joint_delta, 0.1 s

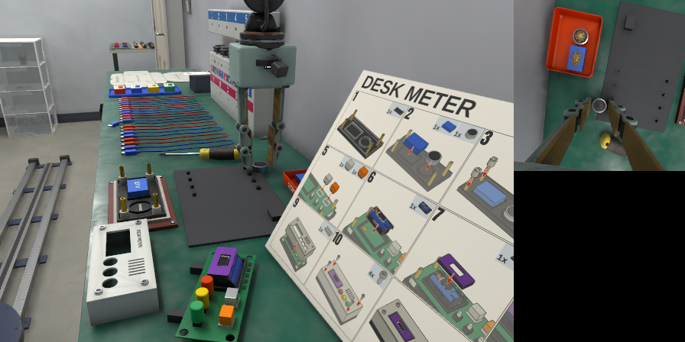R joints -33 54 79 0 47 72, 807 506 38, 0 0 -100, -64 -77 0, 44. Torso joints 146. Base. Camera 1214 -178 346, -48 79 -40, 85 52 1

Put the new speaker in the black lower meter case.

R500500500500500500487
